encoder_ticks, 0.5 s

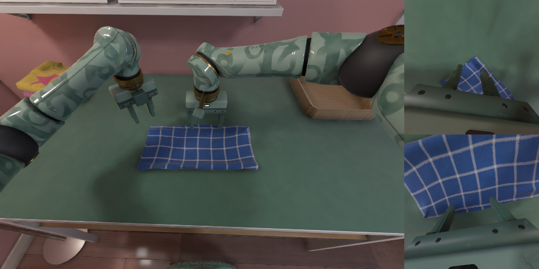R joints 108 7 -110 76 -105 87 -139, 545 -12 48, 1 0 -100, 0 100 0, 81. L joints 75 29 -54 89 121 -143 -40, 558 185 77, 0 0 -100, 59 -81 0, 43. Torso joints 251. Base. Head 0 52. Camera 179 0 458, 62 0 -78, 0 -100 0
3275,2131,800,2913,855,3037,468,81,2900,2375,1438,3062,3422,421,1597,43,251,0,0,2048,2047,2635

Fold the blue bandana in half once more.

3302,2107,823,3026,843,3048,599,63,2891,2358,1441,3040,3394,431,1374,43,252,0,0,2048,2047,2635
